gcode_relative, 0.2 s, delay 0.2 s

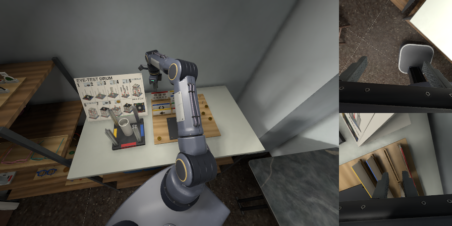R 600 -442 1005, 0 0 -100, 63 -78 0, 26. L 423 331 1174, 0 0 -100, 0 -100 0, 110. Base. Head -42 52. Camera 29 -51 1601, 45 -41 -79, -67 -74 0

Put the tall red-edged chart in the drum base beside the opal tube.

T1 G91 G1 X0.5 Y-8.4 Z-13.3 A-0.2 B-0.2 C1.7 S26.0
T2 G91 G1 X0.1 Y-0.3 Z0.0
